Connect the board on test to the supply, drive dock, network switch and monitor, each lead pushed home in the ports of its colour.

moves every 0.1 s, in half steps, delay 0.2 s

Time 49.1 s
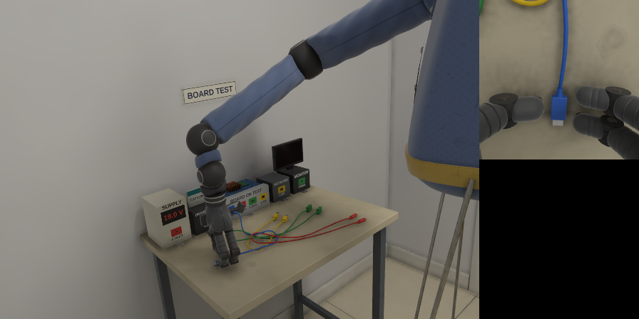C517 R473644478501600499539499408029t500474658i515525660m485525660e551510536

hold
hold
hold
Rt500504500i500495500m500495500
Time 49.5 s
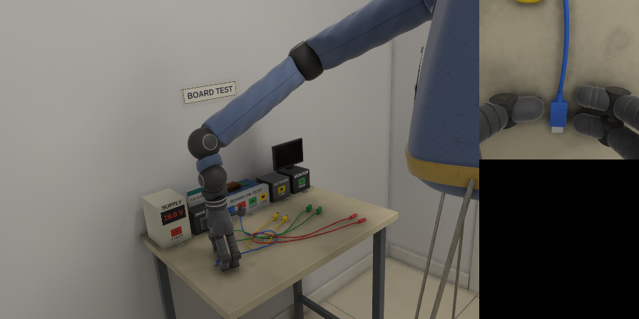C517 R474645478500600499539499408029t500474658i515525660m485525660e551511536

hold
Ri500495500m500495500
Rt500503500i500495500m500495500
Rt500503500i500495500m500495500
Rt500503500i500495500m500495500
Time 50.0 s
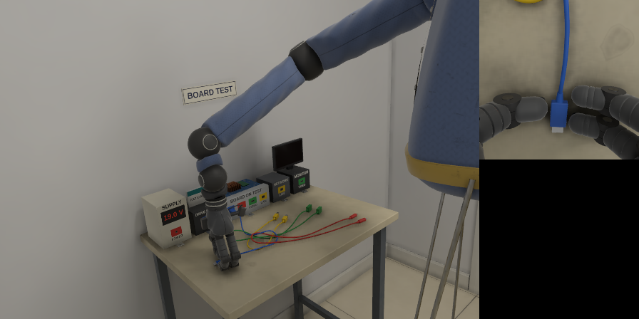C517 R474645478500600499539499408020t500478658i515520660m485520660e551511536

Rt500503500i500495500m500495500
Rt500499500i500495500m500500499
Ri500495500m500501500
Ri500495500
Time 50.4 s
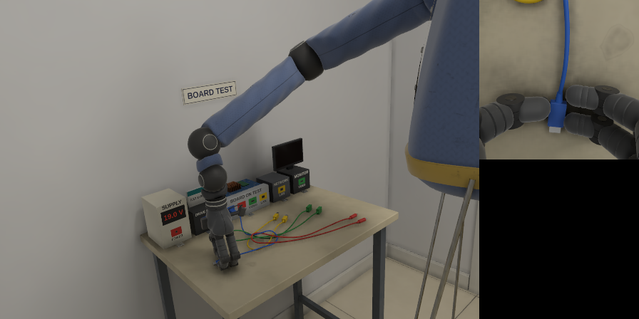C517 R474645478500600499539499408012t500480659i515514660m485515660e551511536

Ri500495500
Ri500495500
Ri500495500
Rt500504499i500499499m500498499
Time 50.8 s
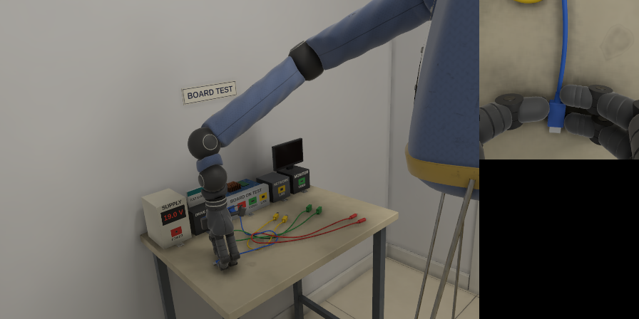C517 R474645478500600499539499408011t500479659i515509660m485516660e551511536

Rt500507498i500497498m500495498
Rt500510496i500495496m500493497
hold
hold
